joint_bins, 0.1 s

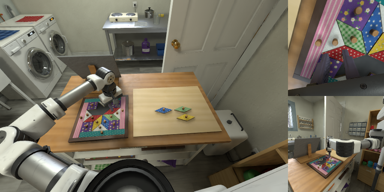R joints -59 88 92 112 93 90 100, 698 24 879, 0 0 -100, -45 89 0, 26. Torso joints 643. Base. Camera 246 -22 1433, 65 -19 -74, -28 -96 0

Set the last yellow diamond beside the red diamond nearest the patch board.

135 128 127 133 128 129 114 61 128 128 128 128
